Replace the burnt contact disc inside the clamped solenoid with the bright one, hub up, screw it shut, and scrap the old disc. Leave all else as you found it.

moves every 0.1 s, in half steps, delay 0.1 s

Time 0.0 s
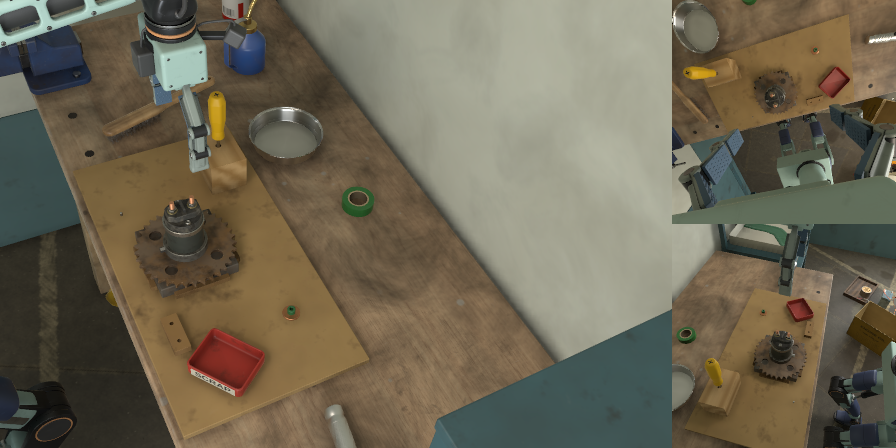C549 R456695459500600501546500411138e382644417

hold
R500494500
R500480500e500482500
R500464500e500464500
R500454500e500456500
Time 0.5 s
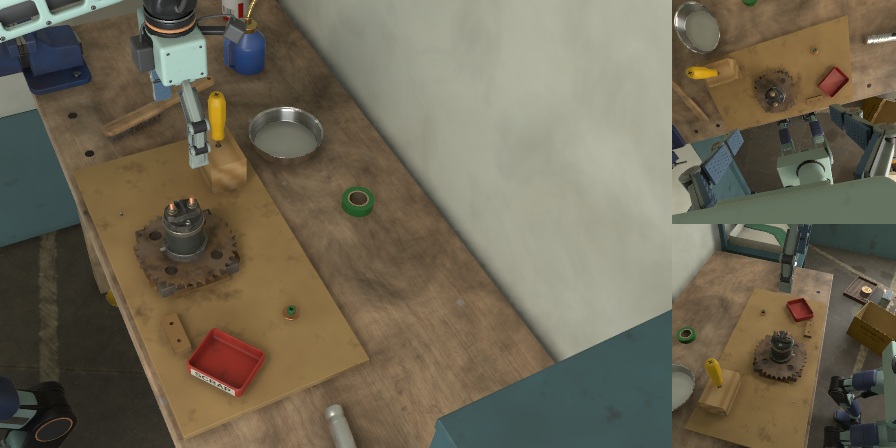C549 R456692459500600501546500411138e382643417

R500450500e502458501
R500454500e502458501
R500464500e498458499
R500480500e496464499
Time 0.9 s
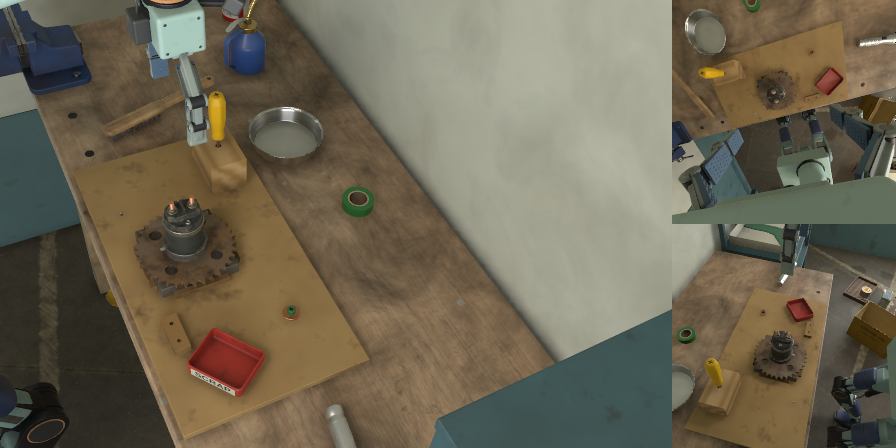C549 R456682459500600501546500411138e382634417

hold
hold
hold
hold
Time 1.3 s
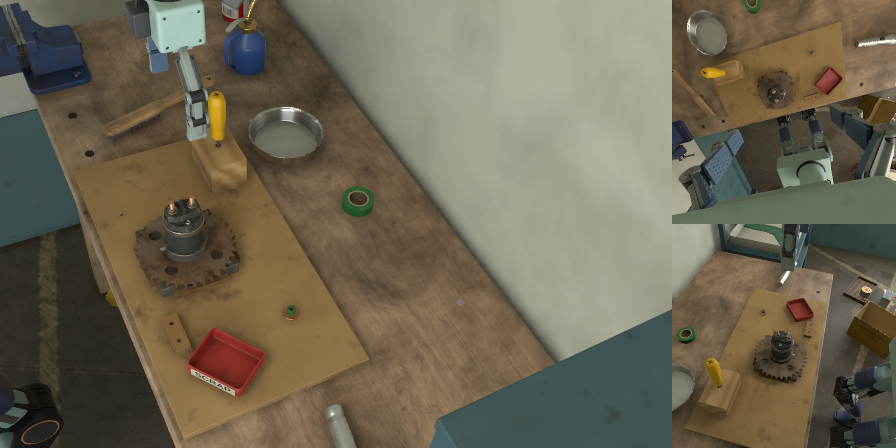C549 R456680459500600501546500411138e382629417

R500500500
R501506509500502500460
R503514525500506500460
R505524547500510500460
R508534568500516500460
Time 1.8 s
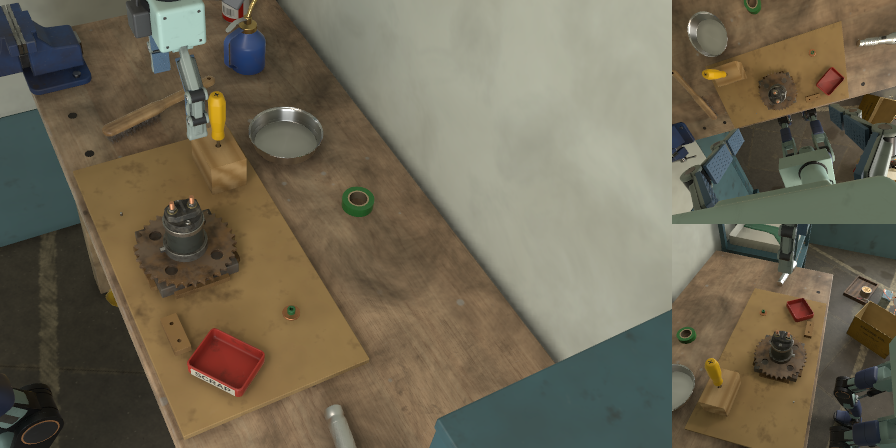C549 R457681462500600501544500410133e383629418

R509542581500518500460
R510546588500520500460
R510548588500522500462
R510546588500522500500
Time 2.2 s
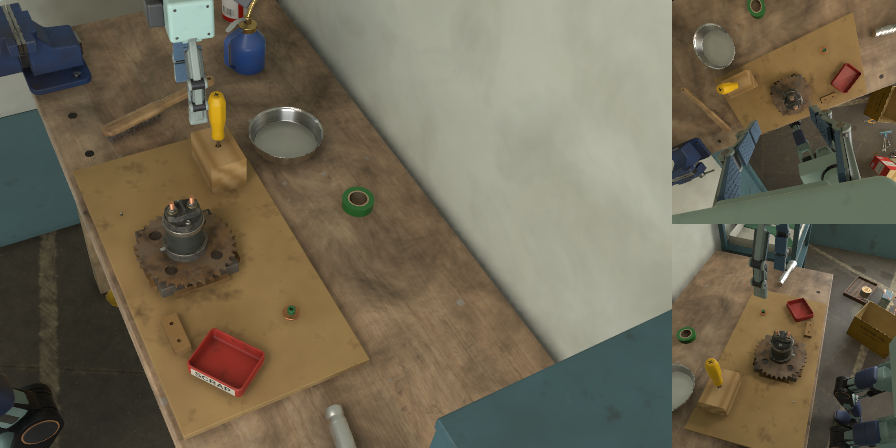C549 R458690478500600500532500405079e389633426

R510546588501520498500
R510548590501520498500
R508550587501520498500
R511550586503520499500
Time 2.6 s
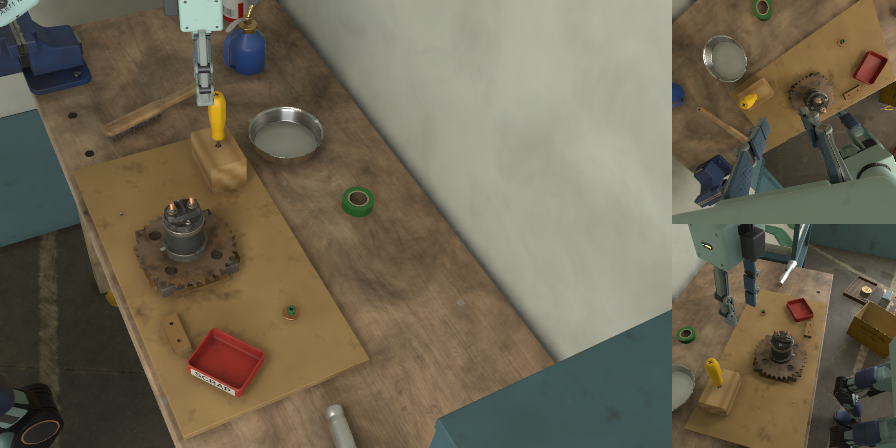C549 R460700498500600500516500401056e396641439

R509550581502520501500
R508548572500518500500
R506542554501514498500
R504532534503510499500
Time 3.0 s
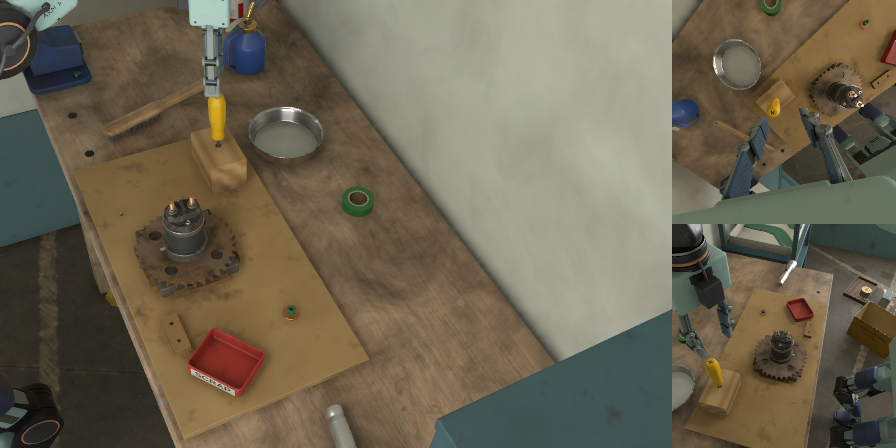C549 R462711515500600499502499400056e403652452

R502518516503506499500
hold
hold
hold
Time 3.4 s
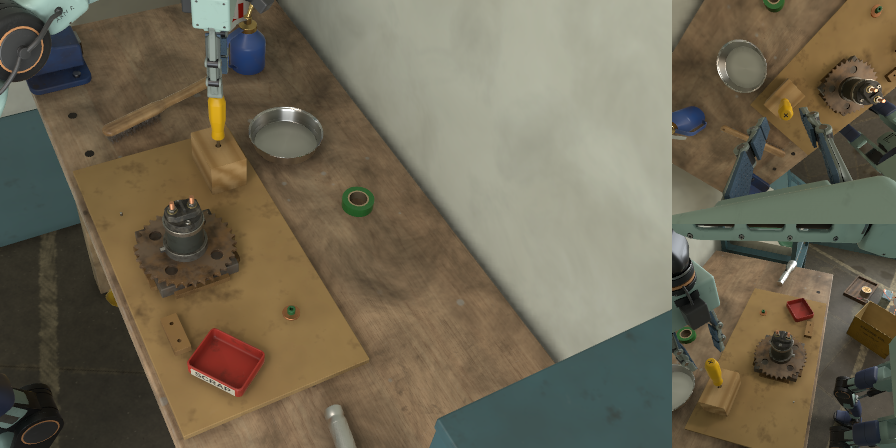C549 R463716520500600500496500400056e404655456

hold
R499516497
R497532497502500501500
R497548497
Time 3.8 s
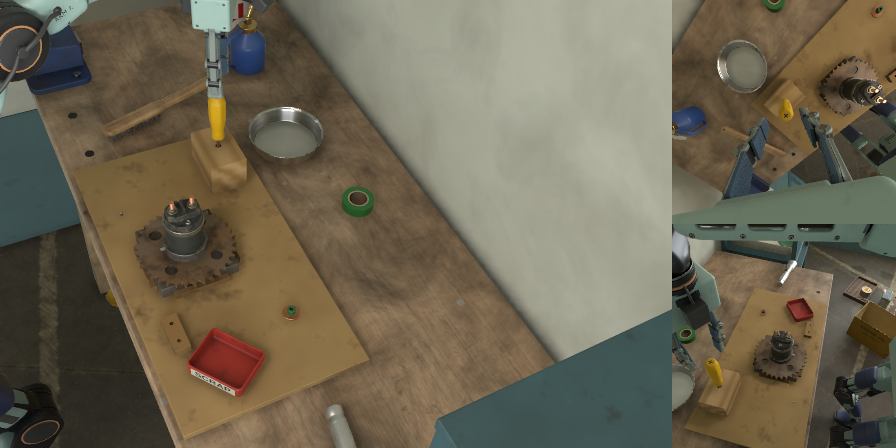C549 R463717520500600500496500400055e404655455

R499558497504500501500
R498562499
R498556499
R497542501
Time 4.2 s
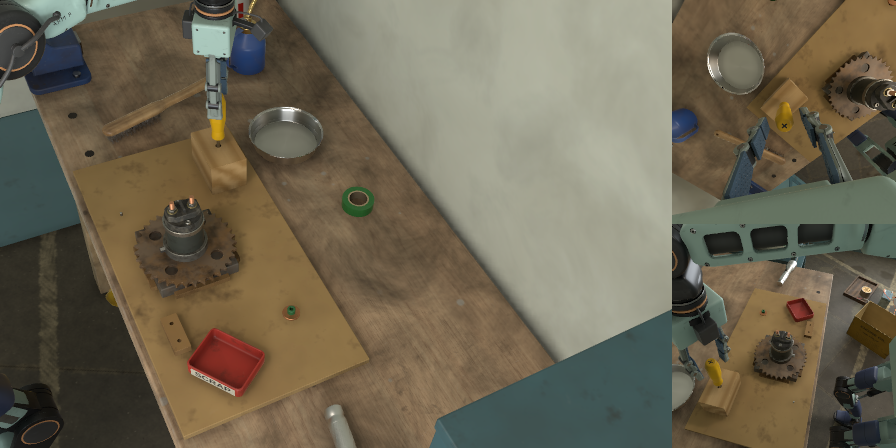C549 R463729519499600502496502400056e403653454

R500528500
R500514500
R500504500
hold
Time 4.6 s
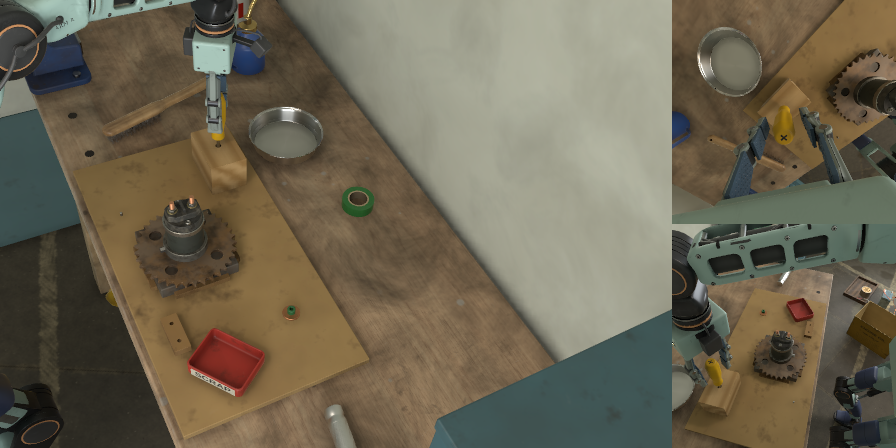C549 R462736519499600502496502400056e404654455

hold
R500500500500500500460
R500500500500500500460
R500500500500500500460
R500500500500500500460
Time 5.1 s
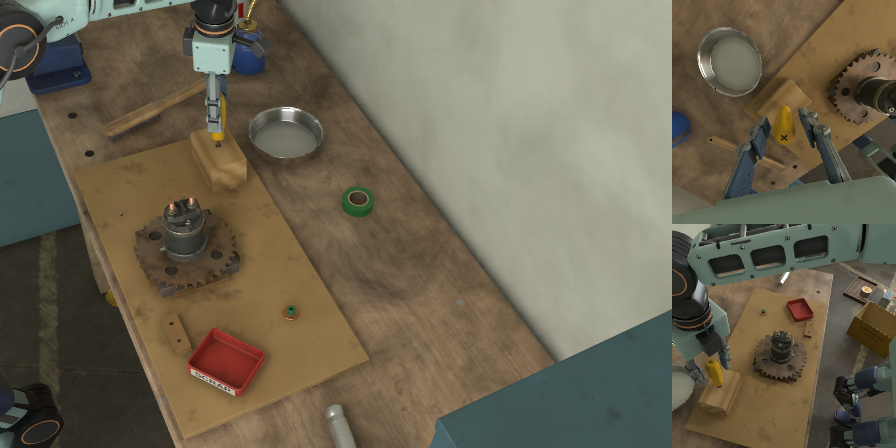C549 R462736519499600502496502400047e403654455

R500500500500500500466
hold
hold
hold
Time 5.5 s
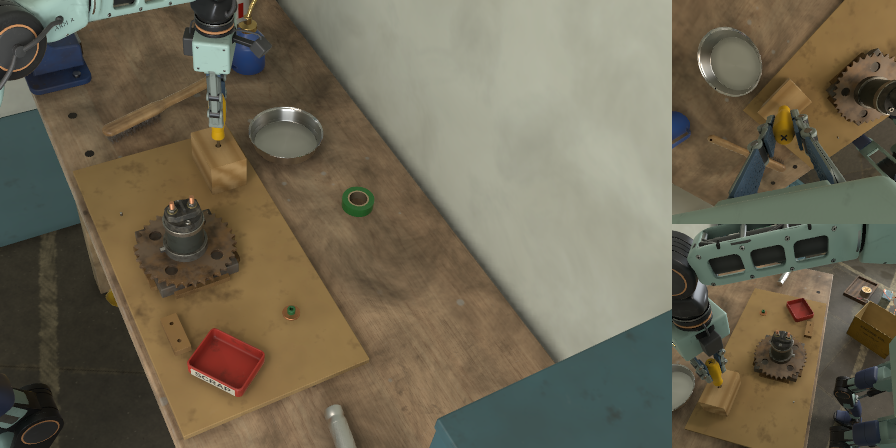C549 R462736519499600502496502400026e403654455

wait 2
R501478498
R501456498
R501432498
R501420498500502500500
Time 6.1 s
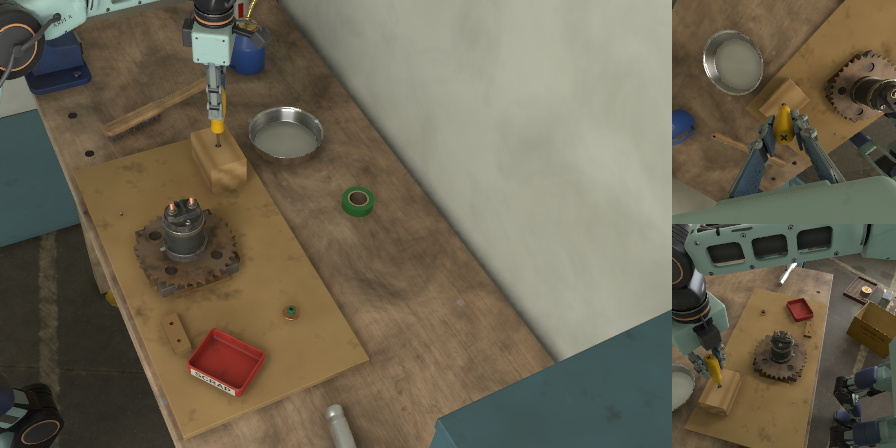C549 R462729519499600502496502400026e403653454

R501416496500510500500
R499422491500522500500
R494438478499538502500
R489454463497550501500
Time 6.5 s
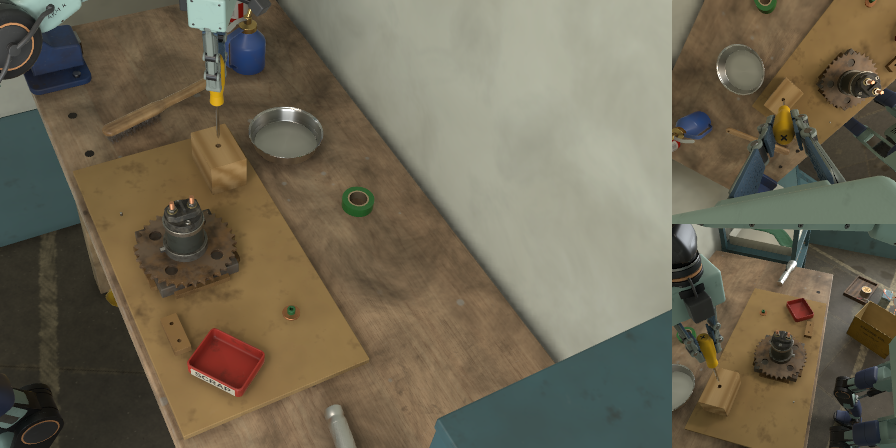C549 R462712518500600503484503401026e403652453

R487468452497556501500
R485474445498558499500
R485482440500558500500
R483486440499558502500
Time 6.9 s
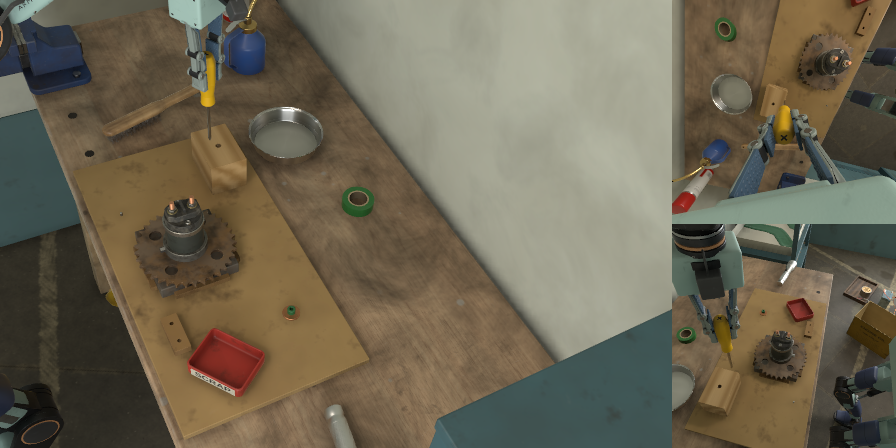C549 R459705507500600502445502417026e397645447

R483490440497558501500
R484492438497558501500
R483492440498558499500
R483492440498558499500
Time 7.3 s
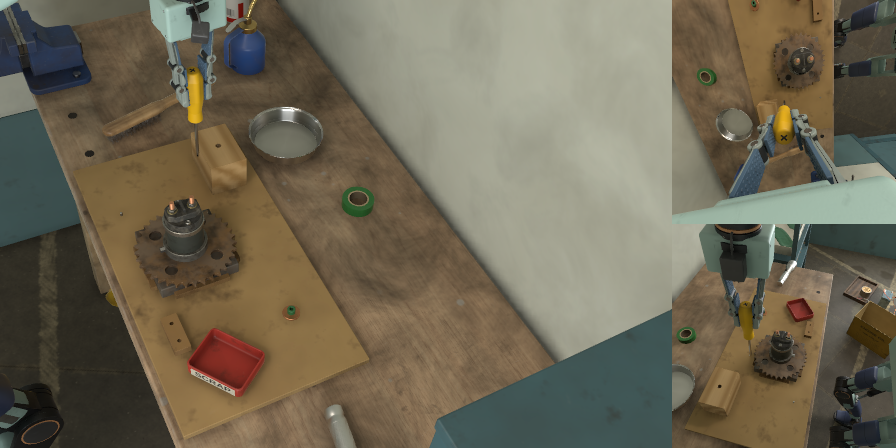C549 R456704493500600502415501448026e389637438

R483494440497558501500
R485494440497556501500
R486494443497554501500
R486494449500548500500
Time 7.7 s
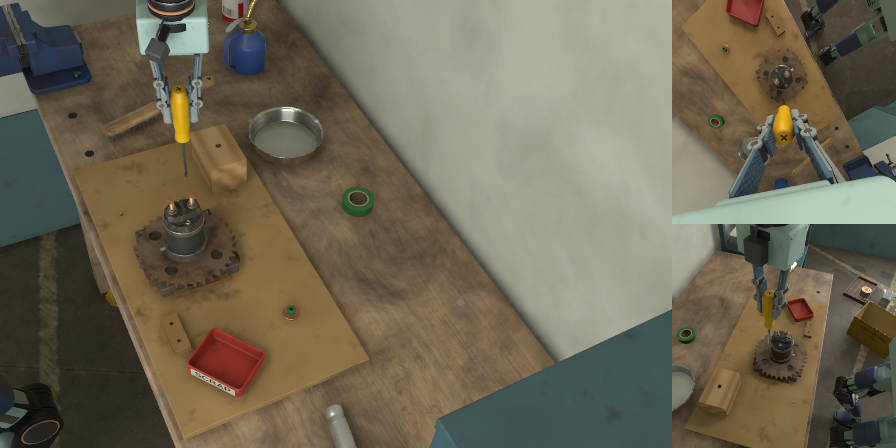C549 R452702480500600501401500488026e383632429

R490496461500536500500
R494496476498522499500
R497498490497512501500
R499500497
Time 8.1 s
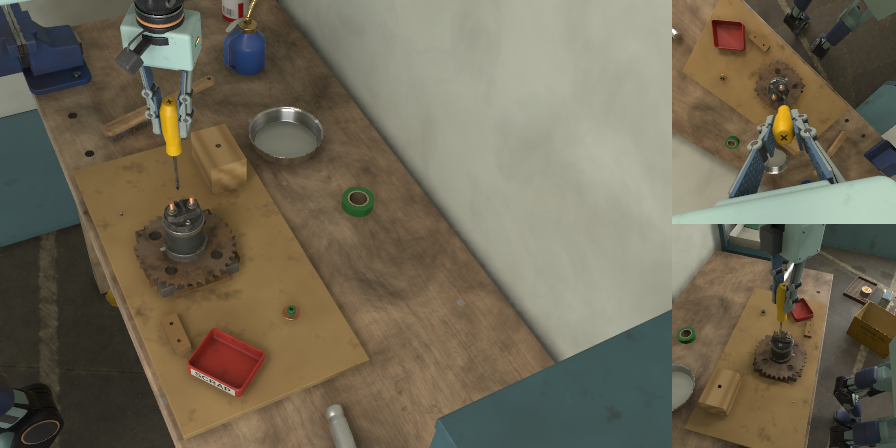C549 R450702473500600500401500512026e379630423

hold
hold
R501512498
R501522498
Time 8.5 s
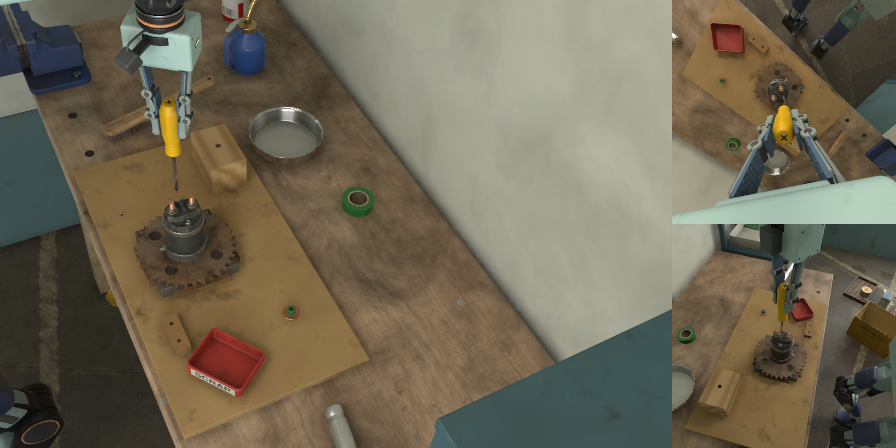C549 R450702473500600500401500513026e379630423

R501524498
R499520497
R498518499
R500518500500492500500
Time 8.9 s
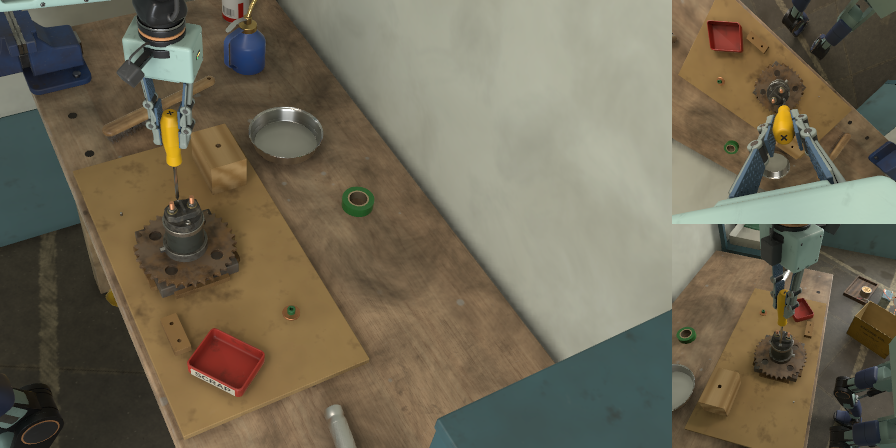C549 R450707472500600500401500513026e379630423

R502512501500456500500
R502504501500418500500
R500504500500398500500
R500504500500394500500
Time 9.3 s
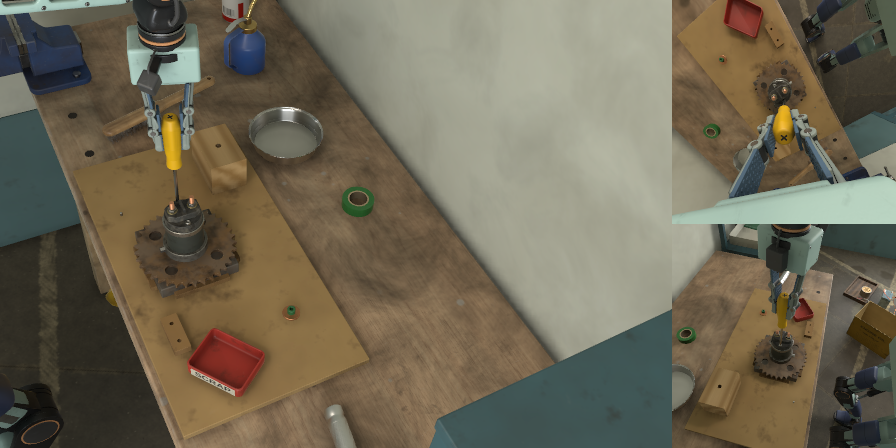C549 R450708473500600500404500473026e379630423

R502504501500392500500
R502504501500394500500
R502504501500394500500
R500504500500392500500
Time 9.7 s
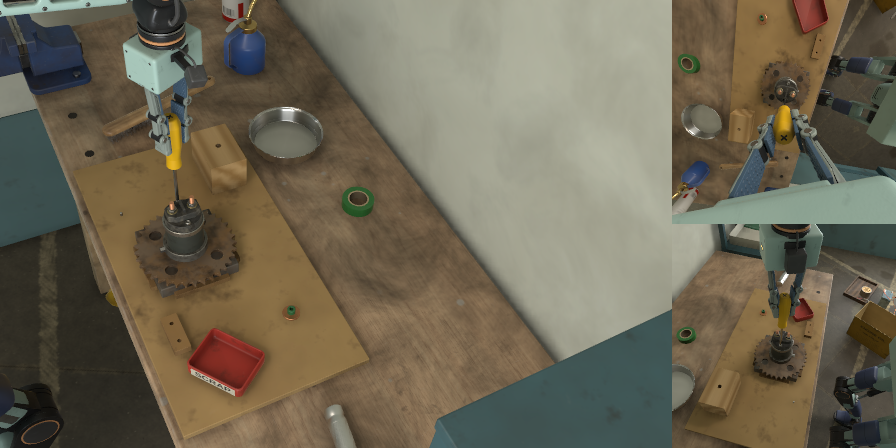C549 R450708473500600500452500412026e380630422

R500504500500394500500
R502504501500392500500
R502504501499394502500
R502504501500394500500
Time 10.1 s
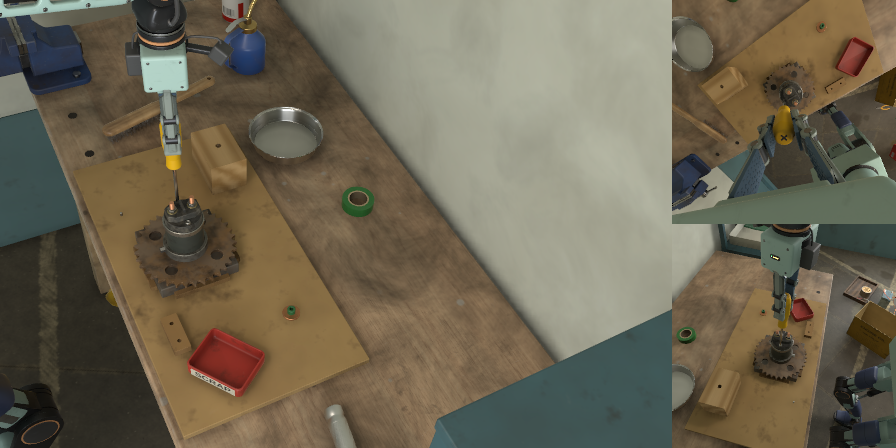C549 R450708473500600500529500404026e381630421

R500504500500394500500
R500504500500394500500
R500504500500394500500
R501504498500394500500
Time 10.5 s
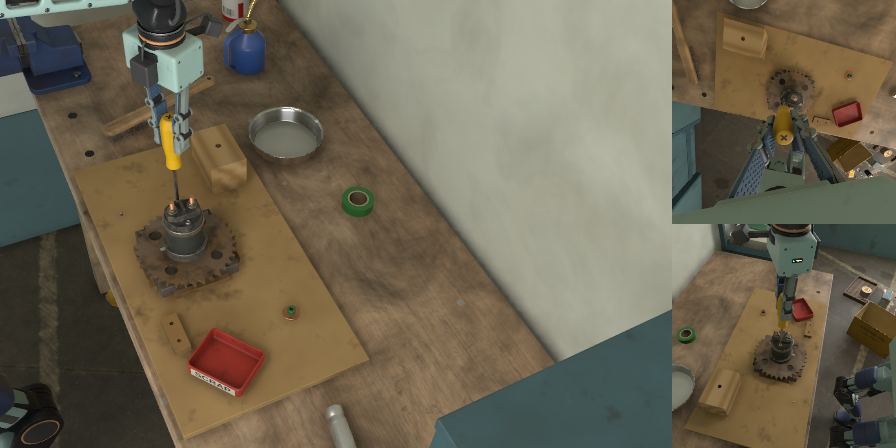C549 R450708473500600500588500453026e381630420

R501504498500394500500
R502504501500394500500
R502504501500392500500
R502504501500394500500
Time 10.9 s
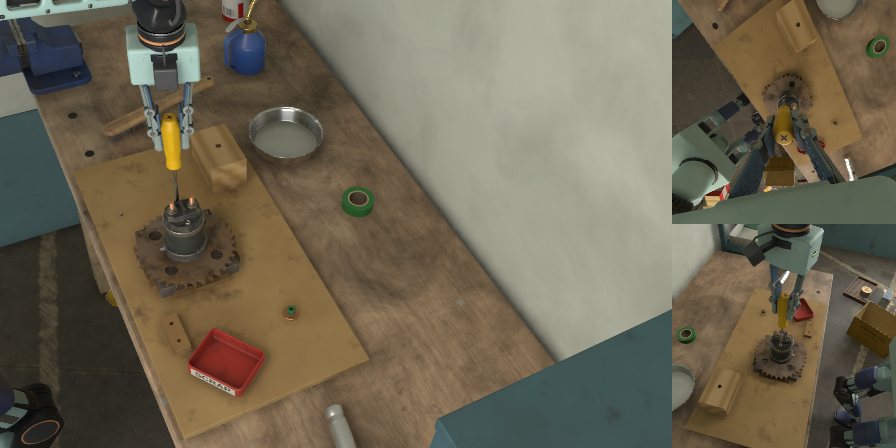C549 R450708473500600500595500530026e382630419

R500504500500394500500
R501504498500394500500
R503504499502392501500e496500500
R503504499502400501500
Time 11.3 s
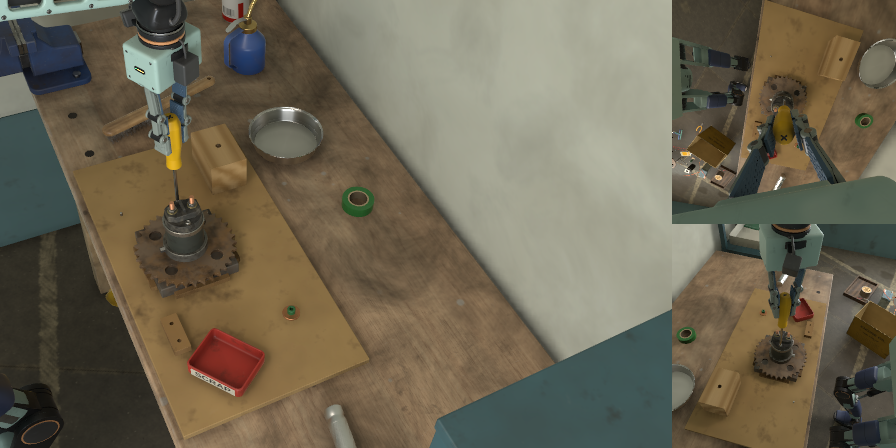C549 R450708473500600500546500589026e383630419

R501504503501438498500
R499504502499478497500
hold
hold
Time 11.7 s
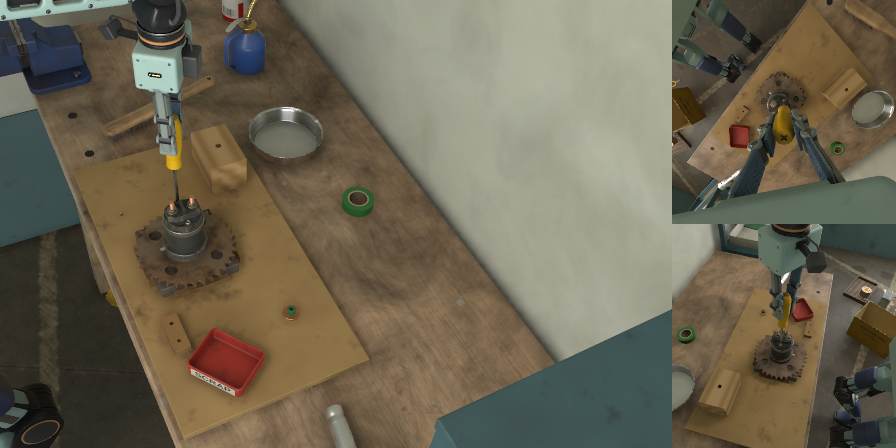C549 R450708473500600500510500600026e382630419

R502494501500516500500
R502488501500538500500
R500488500501568498500
R500494500501596498500
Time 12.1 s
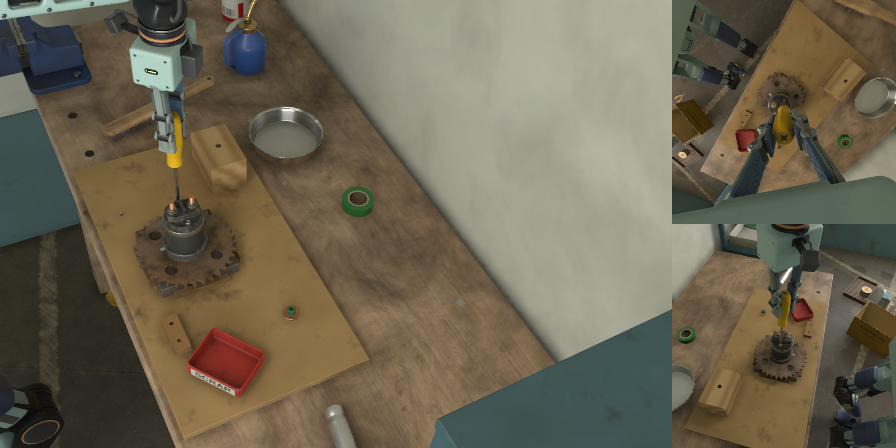C549 R450707473500600500529500596026e382630419

R500498500500608500500
R500500500498610499500
R500500500498610499500
R500500500500612500500
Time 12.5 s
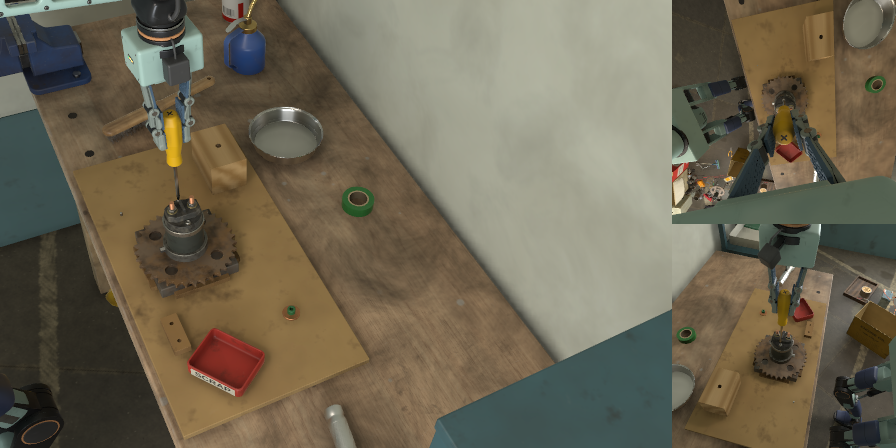C549 R450706473500600500589500545026e381630419

R500500500500610500500
R500500500500610500500
R499500502500610500500
R500500500500612500500
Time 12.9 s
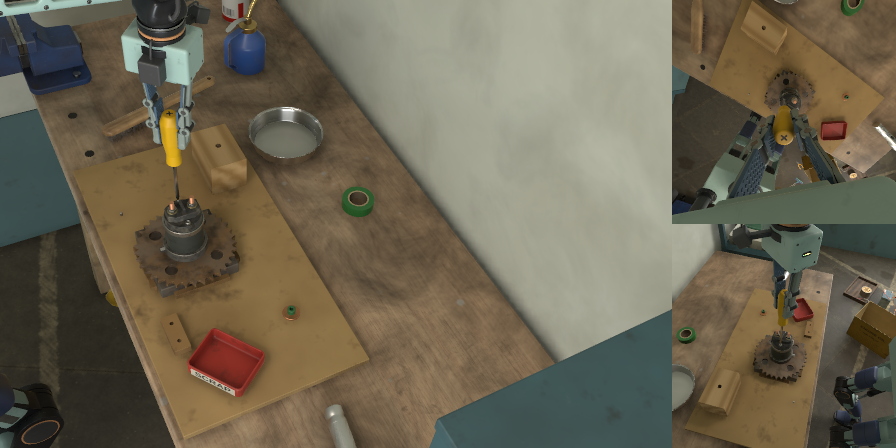C549 R450706473500600500594500465026e381630420

R500500500498612499500
R500500500498612499500
R500498500501610498500
R500498500501612498500
